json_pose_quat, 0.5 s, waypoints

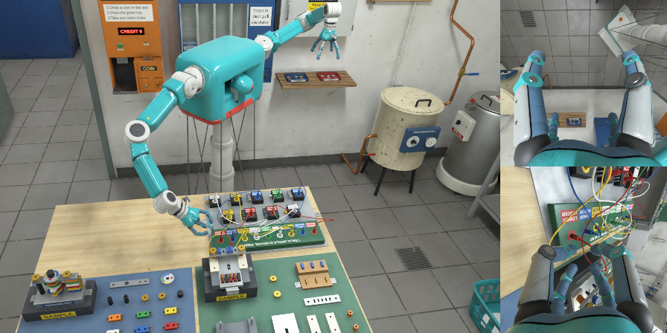R 387 -563 122, 51 51 -69, 84 -15 51, 31, tips 0 -23 123, 23 0 123, 0 22 123, -23 0 123. L 327 425 534, 0 0 -100, 0 -100 0, 126, tips 0 73 123, 73 0 123, 0 -73 123, -73 0 123. Base. Camera 1132 -1393 1267, -45 66 -60, 81 59 4
{"right": {"position": [0.387, -0.563, 0.122], "rotation": [0.001, 0.650, 0.650, 0.393], "gripper": 0.031, "thumb": [0.000, -0.023, 0.123], "index": [0.023, 0.000, 0.123], "middle": [0.000, 0.022, 0.123], "ring": [-0.023, 0.000, 0.123]}, "left": {"position": [0.327, 0.425, 0.534], "rotation": [0.000, -1.000, 0.000, 0.000], "gripper": 0.126, "thumb": [0.000, 0.073, 0.123], "index": [0.073, 0.000, 0.123], "middle": [0.000, -0.073, 0.123], "ring": [-0.073, 0.000, 0.123]}, "base": [0.000, 0.000, 0.000]}

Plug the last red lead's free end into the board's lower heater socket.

{"right": {"position": [0.318, -0.632, 0.220], "rotation": [0.000, 0.649, 0.650, 0.394], "gripper": 0.030, "thumb": [0.000, -0.022, 0.123], "index": [0.022, 0.000, 0.123], "middle": [0.000, 0.023, 0.123]}}
